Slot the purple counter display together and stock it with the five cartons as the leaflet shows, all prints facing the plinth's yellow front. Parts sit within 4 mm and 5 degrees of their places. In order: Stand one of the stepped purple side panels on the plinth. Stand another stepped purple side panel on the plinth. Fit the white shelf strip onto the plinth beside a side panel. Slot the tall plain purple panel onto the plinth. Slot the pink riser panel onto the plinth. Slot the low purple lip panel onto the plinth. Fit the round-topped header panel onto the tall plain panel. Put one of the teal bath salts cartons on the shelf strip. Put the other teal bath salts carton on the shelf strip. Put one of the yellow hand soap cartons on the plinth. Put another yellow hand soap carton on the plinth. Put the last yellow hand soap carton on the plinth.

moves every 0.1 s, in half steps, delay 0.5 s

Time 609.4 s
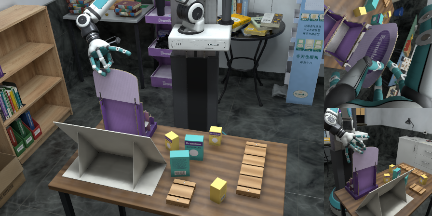C533 R432664587542565437443466426026t500511632i610464630m514522649r486521649l388464629e481574675

hold
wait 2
R498496501496494498500
R496496501495490496500
R496502501
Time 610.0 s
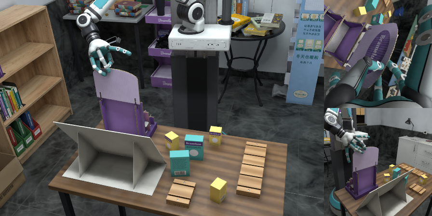C533 R432664587542566437443466426026t500511632i610464630m514522649r486521649l388464629e481574675

R498510501499498498500
R501512502
R502520503
R502538503
R501554502
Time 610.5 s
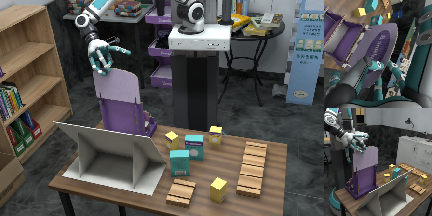C533 R432663587545564438445465424026t500511632i610464630m514522649r486521649l388464629e479575674

R501554502
R501546502
R501532502
R502518503
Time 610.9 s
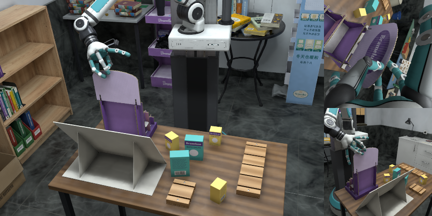C533 R431667586546563438445465424026t500511632i610464630m514522649r486521649l388464629e477577673

R504506502
hold
hold
hold
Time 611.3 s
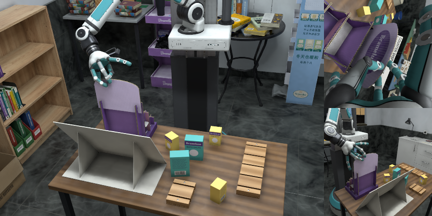C533 R431679586546563438445465424026t500511632i610464630m514522649r486521649l388464629e473582671

Rt500482513m505507500r495507500
Rt500471518m505506499r495506499
Rt500470518m505506499r495506499
Rt500481509m505507499r495507499
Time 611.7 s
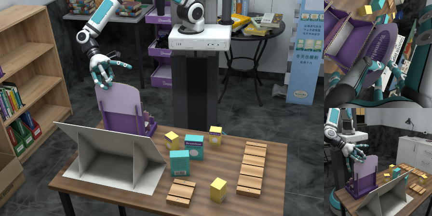C533 R431681586546563438445465424026t500511632i610464630m514522649r486521649l388464629e473582670

R501498502t500499500m504505499r495506499
Rt500507497r496504499
Rt500509497m502501499
hold
hold
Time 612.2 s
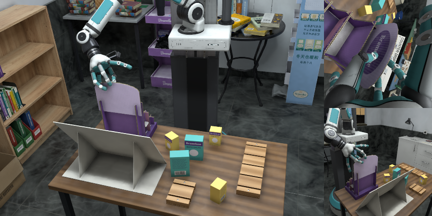C533 R431681586546563438445465424039t500483649i610464630m519527648r482526648l388464629e473582670

R486480508t500501499
R469462512
R458450513
R459446511498500501500
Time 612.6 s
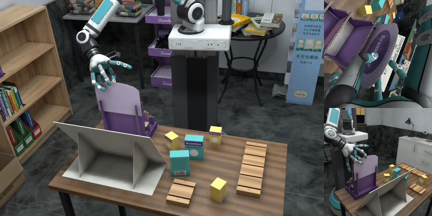C533 R431681586546563438445465424042t500489647i610464630m522531647r478531647l388464629e473583670

R474434501491502508500
R498424487482502520500
R540426463471500535500
R575442440463500545500
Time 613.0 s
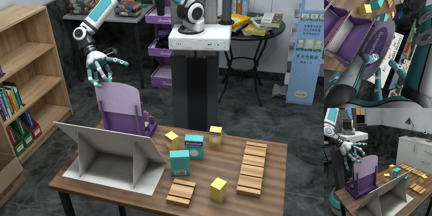C533 R425675588546563438445465424042t500490646i610464630m522531647r477531647l388464629e472582672

R592470429463500541500
R591494427466500528500
R572508435476500514500
R552510449486498505500
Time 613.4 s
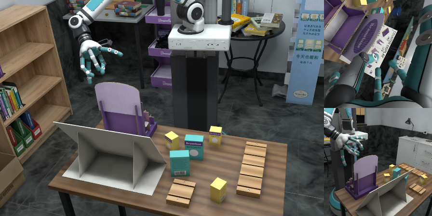C533 R423662586539562432449453428042t500490646i610464630m522531647r477531647l388464629e475578675

R528506473494498502500
hold
hold
R501498502
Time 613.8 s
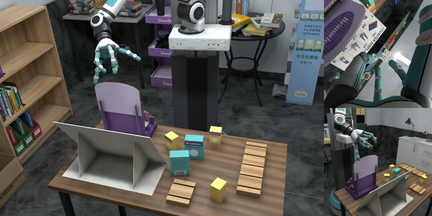C533 R442657569524549417465424445042t500490646i610464630m523531647r477531647l388464629e491568674

Ri501500500
Rt500506499i491504508m499499502r501499502l511504509
Rt500516496i463514523m498498506r501500506l538515523
Rt500526490i438524526m495494508r507494507l561525527
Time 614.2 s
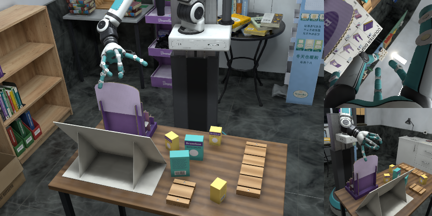C533 R446658565524548415467422447042t500490646i610464630m523531647r477531647l388464629e492568673

Rt500528486i431526518m492490506r507495506l568528518
Ri443521506r509492503l556523506
hold
Rt500504497i491503500m498497500r503496500l510504499
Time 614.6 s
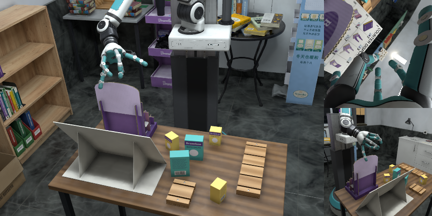C533 R446658565525547415466422447038t500496646i601468638m522531649r477531650l399468638e491568673

Rt500498501i494502497m498497497r504494496l506501497
Rt500493505i493500485m496495486r503493485l507499485
Rt500483512i493499466m497495467r501494467l507496467
Rt500481512i499497458m503503458r495503459l502495458
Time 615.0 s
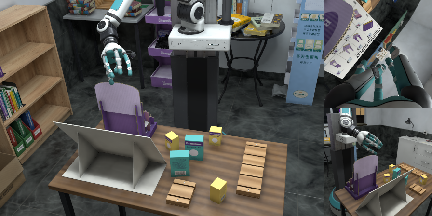C533 R446658565525547415466422447039t500522633i536492657m516523656r484527656l463495657e491568673

Ri506496467m504506469r495507467l495495468
Rt500487508i507497484m501507483l493496484
Rt500493503i504498495m503505497l496498495
Rt500496502i503499498m502503497r499501498l497499498
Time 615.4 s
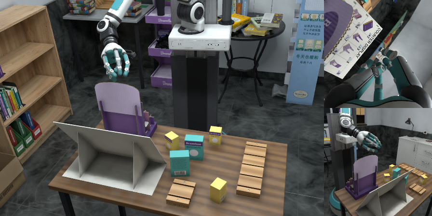C533 R446658565525547415466422447022t500520634i521496648m510515648r490516647l478498648e491568673

Rt500501497i493502502m501502497l507502502
Rt500504495i493502502r500500499l507502502
Rt500505495i501499505l498500505
Rt500506493i506498507l494498507
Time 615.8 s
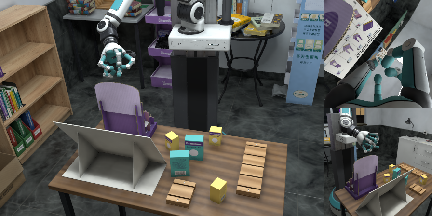C533 R446658565525547415466422447021t500503645i524492609m515520611r484521609l476492609e491568673

Rt500506493i507498507l493498507
Rt500505493i505499506l496499506
Rt500505493i503499505l497499505
Rt500505492i503499505l497499505
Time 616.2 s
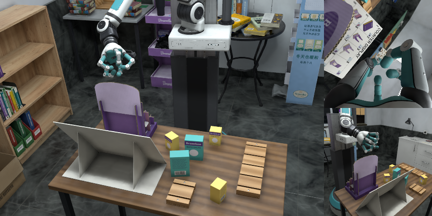C533 R446658565525547415466422447023t500505641i520493612m516522609r484521608l480493612e491568673

Rt500504492i502499505l497499505
Rt500503495i503499505l497499505
Rt500501498i503499505l497499505
Ri503499505l497499505
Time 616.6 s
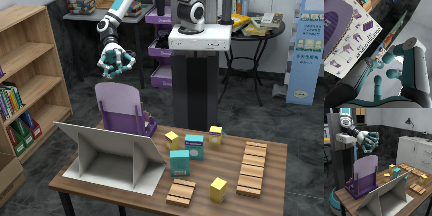C533 R446658565525547415466422447028t500512632i527491620m516522608r484521608l473491620e491568673

Ri503499505l497499505
Ri503499505l497499504
Ri503499504l497499504 B505504500
Ri504499504l497499504 B513512500
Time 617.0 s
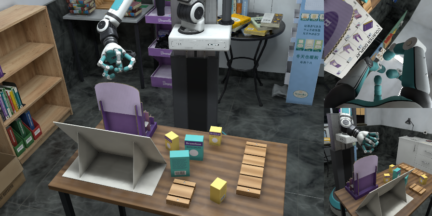C533 R446658565525547415466422447031t500517625i530490626m516522608r484521608l470490626e491568673

Ri504499504l496499504 B523521500
Ri504499504l496499504 B532529500
Ri504499504l496499504 B539535500
Ri504499504l496498504 B544539500
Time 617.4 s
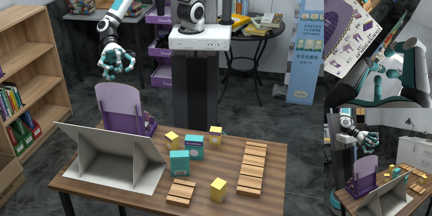C533 R446658565525547415466422447031t500517625i534489631m516522608r484521608l466489631e491568673

Ri504498504l496498504 B547542500
Ri504498503l496498503 B549543500
Ri505498503l496499503 B548542500
Ri505499503l495499503 B544540500
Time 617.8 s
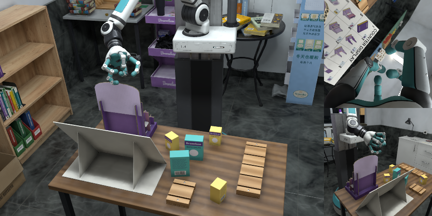C533 R455658550525547415466422447031t500517625i539488637m516522608r484521608l461488637e501568657

Ri505499503l495499503 B539535500
Ri505499503l495498503 B533529500
Ri505498503l495498503 B525522500
Ri505498502l495498502 B515514500
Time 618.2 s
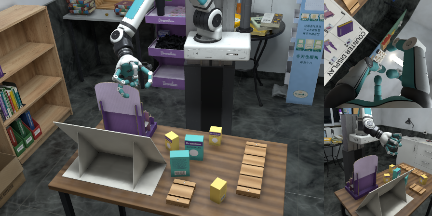C533 R466658528525547415466422447031t500517625i543486641m516522608r484521608l457486641e511568640

Rl496499502
Ri502499501
R496498505
hold
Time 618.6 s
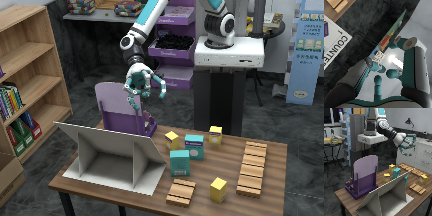C533 R478658510525548416467422447031t500517625i550484645m516522608r484521608l451484644e522568620

hold
hold
hold
hold
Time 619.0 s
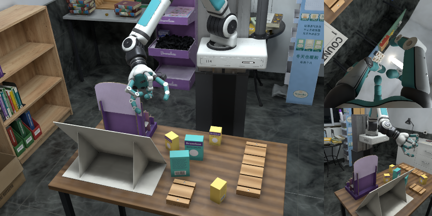C533 R479657508525547415466422447031t500517625i554482647m516522608r484521608l446482647e525568616

R510518515502500506500
R523542526504500512500
R536566541505500518500
R544584552508500521500
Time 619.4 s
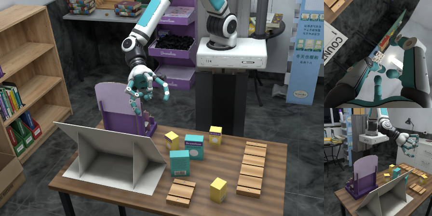C533 R479658507525547416466422447031t500517625i555482647m516522608r484521608l446482647e525568615

R548596559510502525500
R550598558513502525500
R550598558514500524500
R549598556516498523500
